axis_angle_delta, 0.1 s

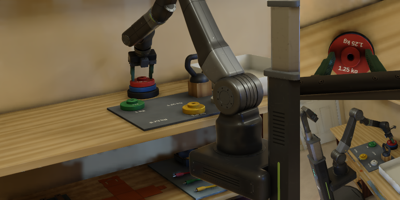R 694 -107 842, 37 -17 -91, -42 -91 0, 66. Camera -949 1133 1296, 76 -59 -26, -63 -78 -7

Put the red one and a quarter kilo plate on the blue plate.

position: 0.0 0.0 0.3; rotation: 0.12 0.98 -0.15 0.1
